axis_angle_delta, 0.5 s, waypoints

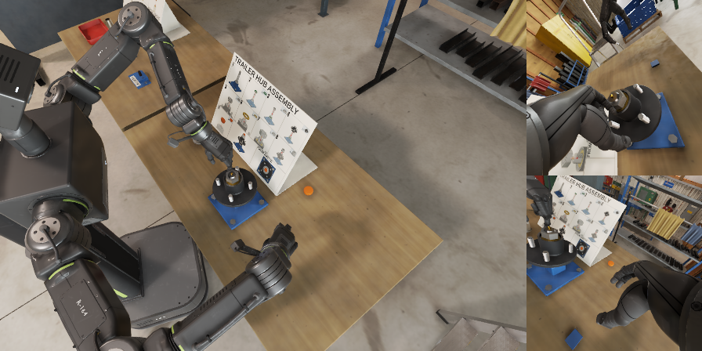R 518 -304 181, -20 28 -94, 82 57 0, 55, tips 13 6 105, 20 73 105, 6 73 105, -8 34 55, -18 33 50. L 448 -27 169, 0 0 -100, -70 71 0, 30, tips 12 -8 104, 11 -64 105, 6 -37 62, -8 -34 56, -18 -33 50. Base. Camera 444 -574 936, 13 52 -84, 96 -29 -3

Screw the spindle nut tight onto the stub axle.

right position: 0.0 0.0 0.0; gripper: 5.4; thumb: 0.0 0.0 0.0; index: 0.0 0.0 0.0; middle: 0.0 0.0 0.0; ring: 0.0 0.0 0.0; little: 0.0 0.0 -0.1
left position: 0.1 -0.1 0.0; rotation: 0.74 0.21 0.64 0.1; gripper: 3.7; thumb: 0.0 0.0 0.0; index: 0.0 -1.4 -0.1; middle: 0.0 0.1 -0.1; ring: 0.0 0.0 0.0; little: 0.0 0.0 -0.1
base: 0.0 0.0 0.0
